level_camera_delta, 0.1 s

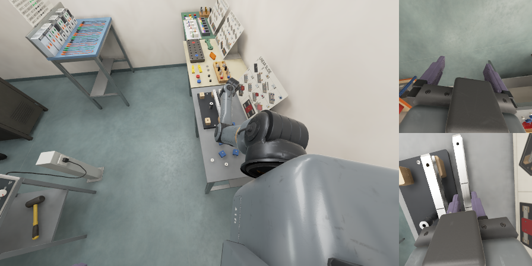R 193 759 745, -5 93 37, 99 0 13, 29. L -469 705 -243, 0 100 0, 22 0 98, 94. Base. Head -77 60. Camera 1673, 0 87 50, 100 0 0

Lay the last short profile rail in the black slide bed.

R501506500500500500500 L500500500 B500500500 E500500
